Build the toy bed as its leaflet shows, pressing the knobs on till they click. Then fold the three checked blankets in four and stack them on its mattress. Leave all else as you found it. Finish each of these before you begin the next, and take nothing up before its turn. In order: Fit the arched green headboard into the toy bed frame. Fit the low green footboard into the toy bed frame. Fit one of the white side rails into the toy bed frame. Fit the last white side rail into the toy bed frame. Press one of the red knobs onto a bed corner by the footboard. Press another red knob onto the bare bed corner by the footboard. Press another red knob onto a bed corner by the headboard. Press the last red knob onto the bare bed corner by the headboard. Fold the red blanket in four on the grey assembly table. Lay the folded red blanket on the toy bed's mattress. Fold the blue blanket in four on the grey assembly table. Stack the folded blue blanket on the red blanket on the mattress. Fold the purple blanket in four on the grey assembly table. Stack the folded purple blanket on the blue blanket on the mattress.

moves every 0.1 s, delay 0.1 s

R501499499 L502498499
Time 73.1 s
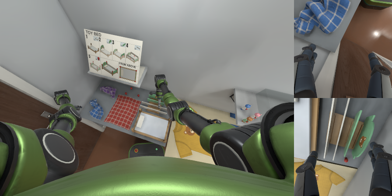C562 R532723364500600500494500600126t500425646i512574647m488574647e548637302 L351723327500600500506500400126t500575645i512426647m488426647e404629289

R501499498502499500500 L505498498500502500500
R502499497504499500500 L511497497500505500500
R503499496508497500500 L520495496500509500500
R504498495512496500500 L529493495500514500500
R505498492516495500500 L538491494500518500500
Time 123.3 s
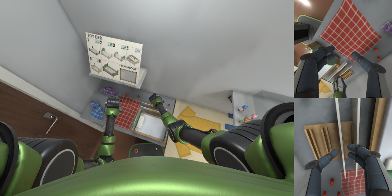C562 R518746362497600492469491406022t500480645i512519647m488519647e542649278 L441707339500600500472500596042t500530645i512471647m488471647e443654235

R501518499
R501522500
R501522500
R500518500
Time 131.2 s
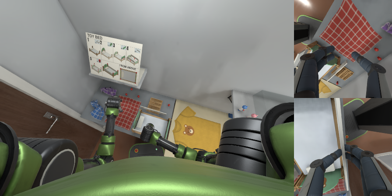C562 R502731288496599486469485406000t500491644i512508647m488508646e572652239 L441707339500600500472500596042t500530645i512471647m488471647e443654236

hold
R500503499
hold
hold
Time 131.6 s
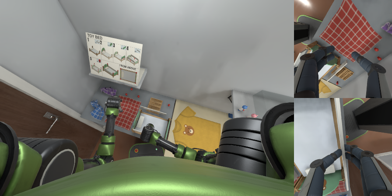C562 R502733288496599486468485407000t500491644i512507647m488508646e572652239 L441707339500600500472500596042t500530645i512471647m488471647e443654236

hold
hold
R500500500
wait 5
R500500500
R500501499
R500502499
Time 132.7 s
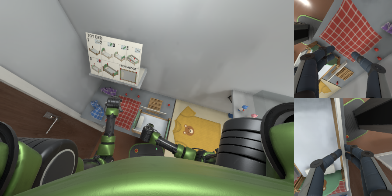C562 R502733288496599486468485406000t500491644i512507647m488508646e571652239 L441707339500600500472500596042t500530645i512471647m488471647e443654236

R500503499
R500503499
R501503499
R501502499
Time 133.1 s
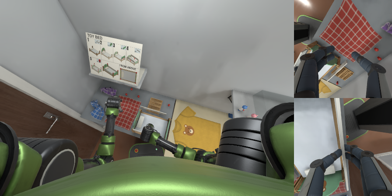C562 R502734288496599486468485406000t500491644i512507647m488508646e571652239 L441707339500600500472500596042t500530645i512471647m488471647e443654236

hold
hold
hold
R500502499
R500504499
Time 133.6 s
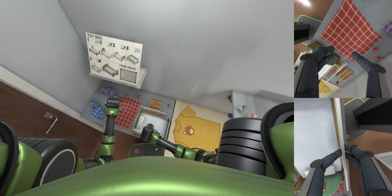C562 R502735288496599486468485406000t500491644i512507647m488508646e571652239 L441707339500600500472500596042t500530645i512471647m488471647e443654236

R500508499
R500510499
R500513499
R500515499
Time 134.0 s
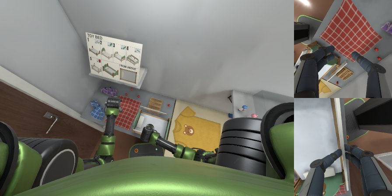C562 R502737288496599486468485406000t500491644i512507647m488508646e571652240 L441707339500600500472500596042t500530645i512471647m488471647e443654236

R500516499
R500517499
R500517499
R500517499
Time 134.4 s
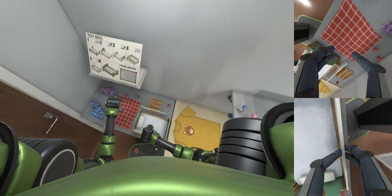C562 R502742288496599486468485407000t500491644i512507647m488508646e569653240 L441707339500600500472500596042t500530645i512471647m488471647e443654236

R500515499
R501513499
R501510500
R500507500
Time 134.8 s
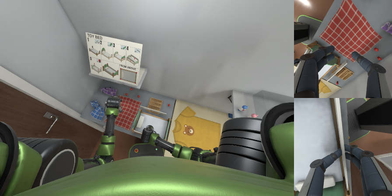C562 R502747288496599486468485406000t500491644i512507646m488508646e567653241 L441707339500600500472500596042t500530645i512471647m488471647e443654236

R500504500
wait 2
Rt500524487i500474484
R500501499
hold
Rt500519491i500480489m500482491
Rt500507497i500493497m500494497
Rt500499500i500501500m500501500
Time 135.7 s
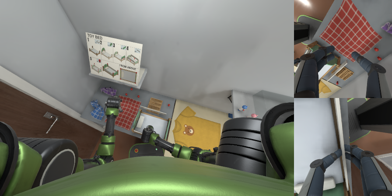C562 R502748288496599486468485407000t500491644i512507646m488508646e567653242 L441707339500600500472500596042t500530645i512471647m488471647e443654236

Rt500498500i500502500m500502500
Rt500496500i500503500m500502500
Rt500495500i500503499m500503499
Rt500491501i500507500m500507500
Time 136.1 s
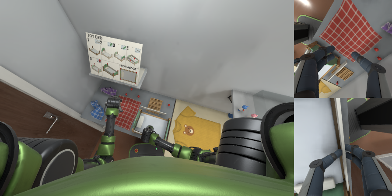C562 R502748288496599486468485406003t500490644i512511647m488511646e567653242 L441707339500600500472500596042t500530645i512471647m488471647e443654236

Rt500489502m500506500
Rt500487503
Rt500487503i500502500
Rt500487504
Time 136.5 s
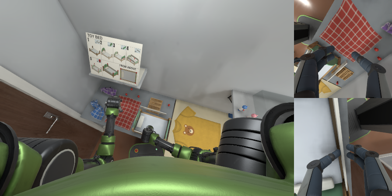C562 R502748288495599486468485406014t500486643i512517647m488517646e567653242 L441707339500600500472500596042t500530645i512471647m488471647e443654236

Rt500488504
Rt500488503
Rt500489503
hold
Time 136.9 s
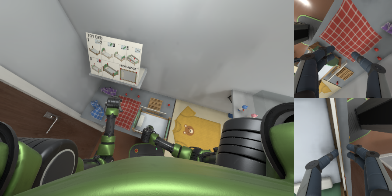C562 R502748288495599486468485406019t500481645i512517647m488517646e567653242 L441707339500600500472500596042t500530645i512471647m488471647e443654236

hold
hold
Rt500492503
Rt500493503
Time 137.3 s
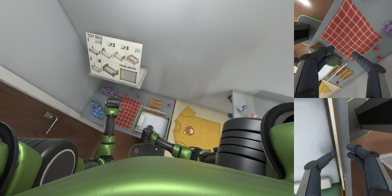C562 R502748288495599486468486406022t500478645i512517647m488517646e567653242 L441707339500600500472500596042t500530645i512471647m488471647e443654236

Rt500494503
R502501498t500495502
R502494498t500496502
R502483500500500500500t500497502
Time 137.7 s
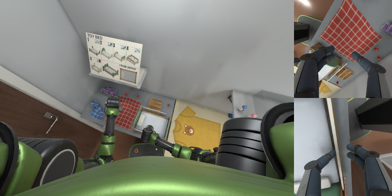C562 R502747288496599487468486406023t500477646i512517647m488517646e567653242 L441707339500600500472500596042t500530645i512471647m488471647e443654236

R502469502t500499501
R503463513t500503499
R506469530501500500500t500507498
R508480546t500507498
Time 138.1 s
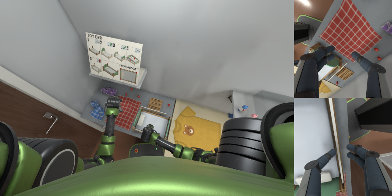C562 R502740289496599487468486406026t500474648i512517647m488517646e569653240 L441707339500600500472500596042t500530645i512471647m488471647e443654236

R510489558
R510493563501499500500 L500500499500501500500
R511495565
R511495565502499499500 L500500499
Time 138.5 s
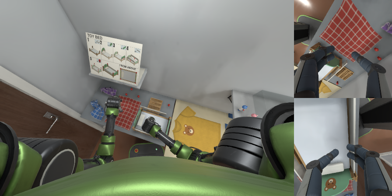C562 R505735305495599487468486406019t500481646i512517647m488517646e563654240 L441707339500600500472500596042t500530645i512471647m488471647e443654236

R511496565
R512498564
R514503563
R515507562
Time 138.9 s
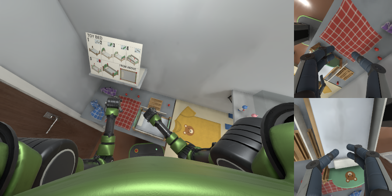C562 R508734325496599488469487406019t500481646i512517647m488517646e554655248 L441707339500600500473500596042t500530645i512471647m488471647e443654236

R516511562
R515515557
R512521544
R509525529
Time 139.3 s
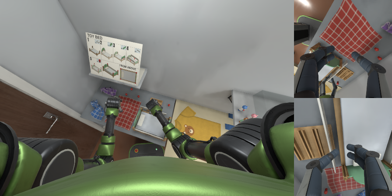C562 R513737344496599488469487406019t500481646i512517647m488517646e547654261 L441707339500600500473500596042t500530645i512471647m488471647e443654236

R505526515
R503521506
hold
hold
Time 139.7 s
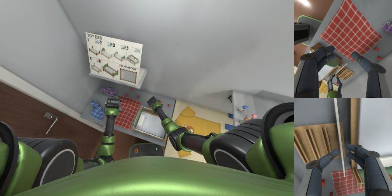C562 R515745351496599488469487406019t500481646i512517647m488517646e544652269 L441707339500600500473500596042t500530645i512471647m488471647e443654235

hold
hold
R500500499
hold
R500504499
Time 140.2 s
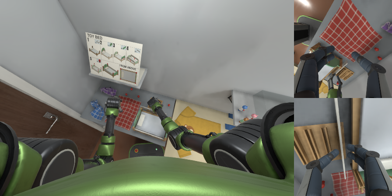C562 R515747351496599488469488406019t500481646i512517647m488517646e544652270 L441707339500600500473500596042t500530645i512471647m488471647e443654235

R500511500
R500518500
R500522500
R500520500
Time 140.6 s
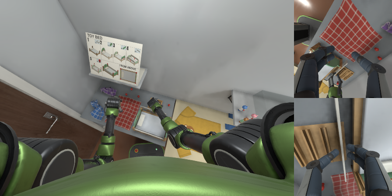C562 R515750352496599488469488406019t500481646i512517647m488517646e543651272 L441707339500600500473500596042t500530645i512471647m488471647e443654235

R500513500
hold
hold
hold
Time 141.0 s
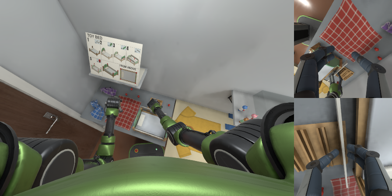C562 R515754352496599488469488406019t500481646i512517647m488517646e541650275 L441707339500600500473500596042t500530645i512471647m488471647e443654235

hold
R501500499t500504500i500497500m500498501
Rt500506500i500495500m500496501
Ri500495500
Rt500506500i500495500m500494500
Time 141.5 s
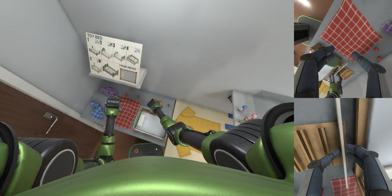C562 R515755352496599488469488406013t500485646i512514647m488515647e541650275 L441707339500600500473500596042t500530645i512471647m488471647e443654235

Rt500506500i500495500m500494500
Rt500506500i500495500m500493500
Ri500495500m500494500
Rt500506497i500496498m500495497
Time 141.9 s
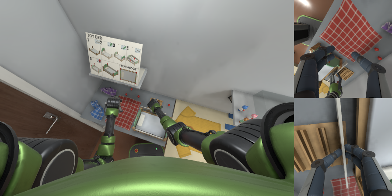C562 R515755352496599488469488406003t500490646i512510647m488510648e541650275 L441707339500600500473500596042t500530645i512471647m488471647e443654235

Rt500517491i500487494m500487493
Rt500527483i500480489m500479488
Rt500529480i500477487m500476486
R500499499t500529481i500476487m500476487
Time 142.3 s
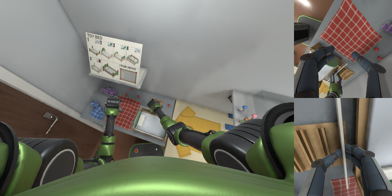C562 R515755352496599488469488406000t500492645i512509646m488509647e541650275 L441707339500600500473500596042t500530645i512471647m488471647e443654235

Rt500528482
Rt500527483
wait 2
R500494499
R500488499
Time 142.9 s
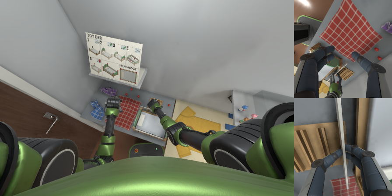C562 R515755352496599488469488406000t500493644i512509646m488509647e541650275 L441707339500600500473500596042t500530645i512471647m488471647e443654235

R500478499
R501470499
R504463497
R507459494
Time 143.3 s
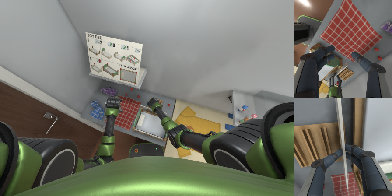C562 R515748352496599489469488406000t500493644i512509646m488509647e543651272 L441707339500600500473500596042t500530645i512471647m488471647e443654235

R509457492
R510457491
R510460491
R510465492
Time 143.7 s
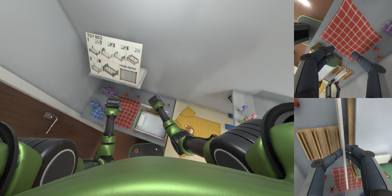C562 R517736350496599489469488406000t500493644i512509646m488509647e546653264 L441707339500600500473500596042t500530645i512471647m488471647e443654235

R508472493
R506479495
R504487496
hold
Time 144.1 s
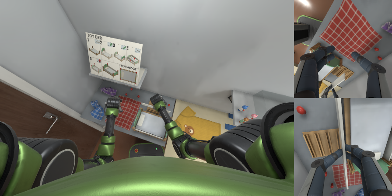C562 R520727348496599489469488406000t500493644i512509646m488509647e549654259 L441707339500600500473500596042t500530645i512471647m488471647e443654235

hold
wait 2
R500500497
R500501493499500500500
R500502489498500500500
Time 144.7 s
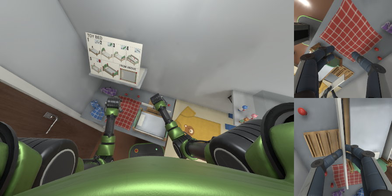C562 R520726348496599488469488406000t500493644i512509646m488509647e549654259 L441707339500600500473500596042t500530645i512471647m488471647e443654235

R499502485
R499503481497501500500
R499504479497501500500
R500507482497501500500
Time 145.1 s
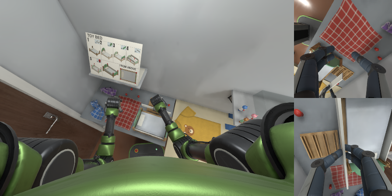C562 R520727344496599487469486406000t500493644i512509646m488509647e550654257 L441707339500600500473500596042t500530645i512471647m488471647e443654235

R500509486
R500510492
R500509495
R500506498
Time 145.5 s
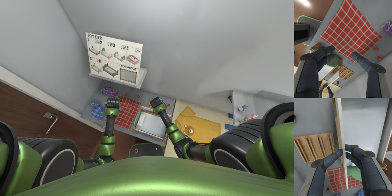C562 R520729339496599484468484407000t500493644i512509646m488509647e551654255 L441707339500600500473500596042t500530645i512471647m488471647e443654236

hold
Rt500526484i500475486m500475486
hold
hold
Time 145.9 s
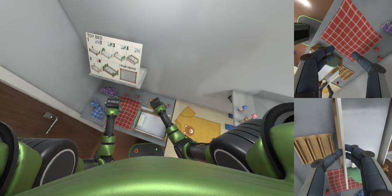C562 R519731339496599484468483407000t500492644i512509646m488509646e551654255 L441707339500600500473500596042t500530645i512471647m488471647e443654235

R500501499
R500502499
R500503499
R500504499
R500504499
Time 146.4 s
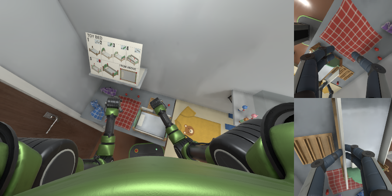C562 R519732339496599484468483407000t500492644i512509646m488509646e551654255 L441707339500600500473500596042t500530645i512471647m488471647e443654235

R500504499
R500504499
R501504499
R501503499
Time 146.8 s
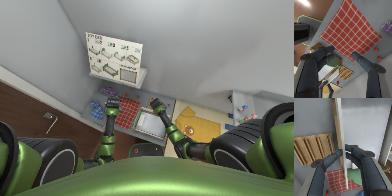C562 R519733339496599484468483407000t500492644i512509646m488509646e550654255 L441707339500600500473500596042t500530645i512471647m488471647e443654235

hold
hold
R500500500
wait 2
R500501499
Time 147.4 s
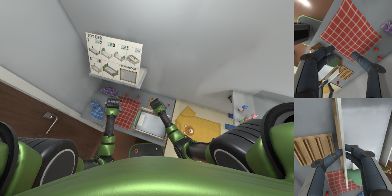C562 R519734339496599484468483407000t500492644i512509646m488509646e550654255 L441707339500600500473500596042t500530645i512471647m488471647e443654235

R500503499
R500507499500500501500
R500509499
R501512499
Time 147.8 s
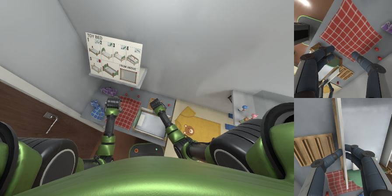C562 R519736339496599484468483407000t500492644i512509646m488509646e550654256 L441707339500600500473500596042t500530645i512471647m488471647e443654235

R500514499
R500515499
R500515499
R500515499
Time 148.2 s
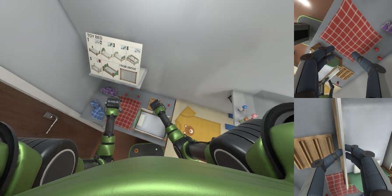C562 R519740339495599484468483407000t500492644i512509646m488509646e550654257 L441707339500600500473500596042t500530645i512471647m488471647e443654235

R501515499
R501514499
R500512499
R500509499
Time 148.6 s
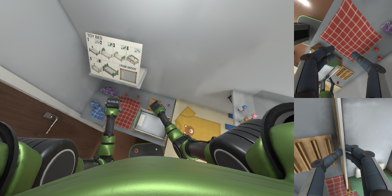C562 R520745339495599484468483407000t500492644i512509646m488509646e549654258 L441707339500600500473500596042t500530645i512471647m488471647e443654235

R500507499
hold
hold
hold
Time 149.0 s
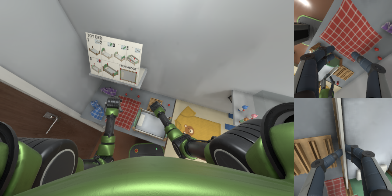C562 R519747339495599484468483407000t500492644i512509646m488509646e549654259 L441707339500600500473500596042t500530645i512471647m488471647e443654235

hold
R500500499t500514494i500486494m500487494
Rt500501500i500499500m500499500
Rt500499500i500501500m500501500
Rt500498500i500503500m500503500
Rt500497499i500503499m500503499
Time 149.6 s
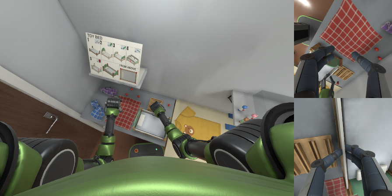C562 R519747339495599484468483407003t500491645i512510647m488510647e548654260 L441707339500600500473500596042t500530645i512471647m488471647e443654236

Rt500492500i500508500m500508500
Rt500490500i500508500m500508500
Ri500506500m500506500
hold
